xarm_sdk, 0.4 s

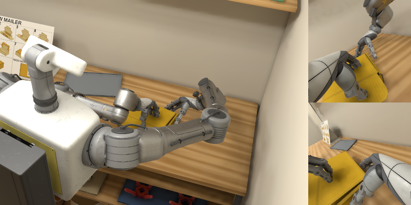R 672 -125 878, -62 44 -65, 70 68 -21, 104, tips 9 -10 133, 25 112 135, 7 113 135, -11 113 131. L 552 -82 916, 6 -20 -98, -100 -2 -5, 76, tips 11 -5 134, 25 -97 135, 7 -97 135, -11 -98 132. Base. Camera -522 -645 2111, 66 34 -67, 50 -86 6
right.set_servo_cartesian([672.3, -125.4, 877.9, -162.4, -46.7, 121.1])
right.set_gripper_position(850)
right.move_thumb(8.7, -10.4, 132.9)
right.move_index(25.0, 112.1, 134.5)
right.move_middle(6.8, 112.9, 135.3)
right.move_ring(-11.5, 113.4, 131.3)
left.set_servo_cartesian([551.7, -81.8, 916.5, -176.8, -11.8, -89.2])
left.set_gripper_position(619)
left.move_thumb(11.2, -5.5, 133.7)
left.move_index(25.0, -97.2, 135.4)
left.move_middle(6.6, -97.2, 135.1)
left.move_ring(-11.4, -97.6, 131.6)
base.move(0.0, 0.0, 0.0)

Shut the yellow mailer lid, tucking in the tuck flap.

right.set_servo_cartesian([672.2, -125.5, 877.9, -162.4, -46.7, 121.1])
right.move_thumb(8.4, -9.9, 133.5)
right.move_index(25.0, 112.2, 134.5)
right.move_middle(6.8, 113.0, 135.3)
right.move_ring(-11.4, 112.7, 131.3)
left.set_servo_cartesian([545.4, -88.4, 896.5, -165.1, -11.6, -91.6])
left.set_gripper_position(627)
left.move_thumb(11.2, -4.6, 133.8)
left.move_index(24.9, -96.6, 135.4)
left.move_middle(6.6, -97.3, 135.1)
left.move_ring(-11.3, -97.0, 131.6)
base.move(-0.1, -0.1, 0.0)
